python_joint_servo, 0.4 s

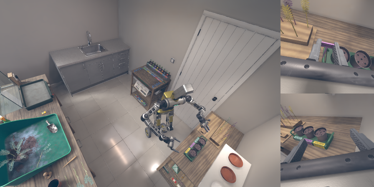R joints 101 66 -113 97 -3 20 -89, 568 -209 187, 61 75 -26, 77 -63 0, 110. L joints 46 49 -41 128 14 -98 -116, 510 279 175, 81 31 -50, 36 -93 -1, 29. Torso joints 386. Base. Camera 805 -892 1475, -62 30 -73, 33 94 11
right.servo_j([1.763, 1.149, -1.979, 1.691, -0.057, 0.353, -1.551])
right.gripper.move(0.110)
left.servo_j([0.806, 0.860, -0.721, 2.237, 0.249, -1.717, -2.018])
left.gripper.move(0.029)
torso.move(0.386)
base.move(0.000, 0.000, 0.000)

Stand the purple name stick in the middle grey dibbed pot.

right.servo_j([1.762, 1.149, -1.978, 1.691, -0.056, 0.354, -1.553])
left.servo_j([0.980, 0.530, -0.899, 1.967, 0.109, -1.758, -2.035])
left.gripper.move(0.026)
